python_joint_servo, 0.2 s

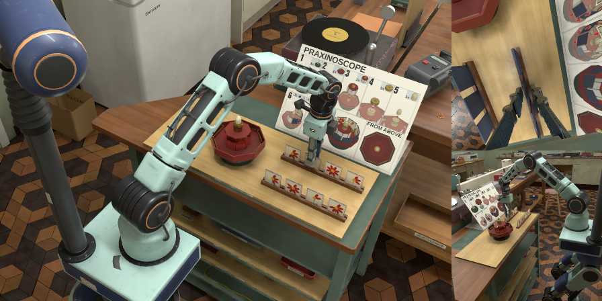R joints 12 49 -11 77 10 55 66, 597 -190 865, 0 0 -100, 100 -1 0, 21. Torso joints 328. Base. Camera -506 -549 1996, 61 38 -70, 53 -85 0
arm.servo_j([0.204, 0.848, -0.193, 1.341, 0.171, 0.967, 1.154])
arm.gripper.move(0.021)
torso.move(0.328)
base.move(0.000, 0.000, 0.000)

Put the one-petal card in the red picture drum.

arm.servo_j([0.205, 0.846, -0.193, 1.346, 0.171, 0.965, 1.153])
arm.gripper.move(0.001)
